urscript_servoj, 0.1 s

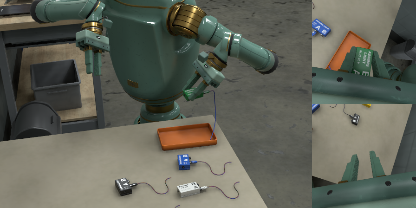R joints 108 -2 -79 91 -140 89 -28, 499 176 284, 47 44 -76, 85 0 52, 26. L joints -38 40 74 142 -110 106 -42, 278 386 180, 49 -43 -75, -39 -89 25, 34. Torso joints 267. Camera 1485 1351 939, -65 -60 -46, -66 75 -4
servoj([1.8777, -0.0406, -1.3830, 1.5799, -2.4440, 1.5500, -0.4901]) # right
rq_move(195) # right
servoj([-0.6589, 0.6909, 1.2837, 2.4811, -1.9283, 1.8448, -0.7398]) # left
rq_move(177) # left
set_torso([0.267])

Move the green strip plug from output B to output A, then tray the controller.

servoj([-0.6931, 0.6326, 1.1972, 2.4839, -1.9681, 1.7597, -0.9103]) # left
rq_move(200) # left
